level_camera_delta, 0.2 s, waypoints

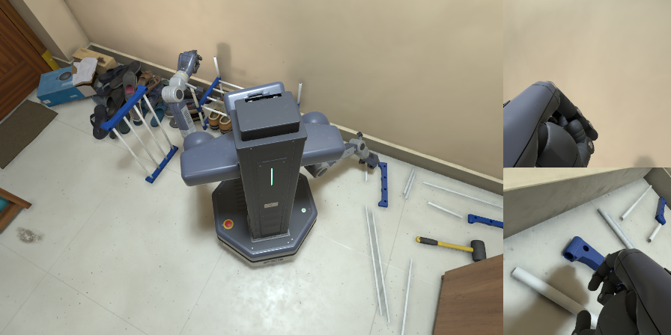R 596 1530 833, -1 100 0, 99 1 -15, 15, tips 17 26 106, 17 68 107, 6 44 75, -10 40 66, -22 39 60. L -279 906 1051, 27 54 80, -17 84 -52, 0, tips 21 -44 81, 17 -48 124, 7 -43 74, -10 -40 66, -23 -39 60. Base. Camera 1586, -5 88 48, 100 5 0

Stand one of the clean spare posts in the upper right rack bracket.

R503510501500500500501t500500500i499501501m500500500r500500500l500500500 L500500500t500500501i500501499m500500500r500500501l500500500 B500500500
